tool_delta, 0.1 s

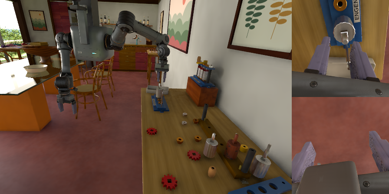R -521 519 911, 0 100 0, -97 0 22, 94. L 129 330 1093, -1 100 -1, -95 0 31, 35. Base. Camera 1303, 1 40 92, 100 -4 0

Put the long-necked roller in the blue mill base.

R500500500 L506469476500500474500
